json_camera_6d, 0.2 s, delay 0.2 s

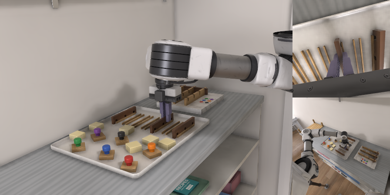R 74 75 1134, 6 96 29, 81 12 -57, 10. Base. Camera 435, -6 -95 -29
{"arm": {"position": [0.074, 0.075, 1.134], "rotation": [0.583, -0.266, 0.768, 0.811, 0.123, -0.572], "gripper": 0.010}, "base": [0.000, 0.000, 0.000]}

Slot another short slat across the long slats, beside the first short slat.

{"arm": {"position": [0.073, 0.059, 1.131], "rotation": [0.579, -0.267, 0.770, 0.813, 0.122, -0.569], "gripper": 0.000}, "base": [0.000, 0.000, 0.000]}
